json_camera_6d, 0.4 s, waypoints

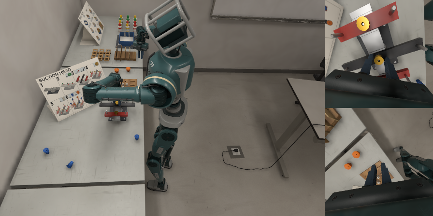R -171 -405 1656, -8 69 72, 94 30 -18, 14. L -308 -38 1433, -8 69 72, 87 40 -29, 33. Base. Camera 1970, 7 -69 -72
{"right": {"position": [-0.171, -0.405, 1.656], "rotation": [0.337, -0.657, 0.675, 0.938, 0.297, -0.179], "gripper": 0.014}, "left": {"position": [-0.308, -0.038, 1.433], "rotation": [0.491, -0.602, 0.630, 0.867, 0.405, -0.290], "gripper": 0.033}, "base": [0.000, 0.000, 0.000]}

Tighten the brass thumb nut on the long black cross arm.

{"right": {"position": [-0.171, -0.405, 1.656], "rotation": [0.337, -0.657, 0.675, 0.938, 0.297, -0.179], "gripper": 0.014}, "left": {"position": [-0.308, -0.039, 1.433], "rotation": [0.872, -0.304, 0.383, 0.483, 0.661, -0.574], "gripper": 0.016}, "base": [0.000, 0.000, 0.000]}
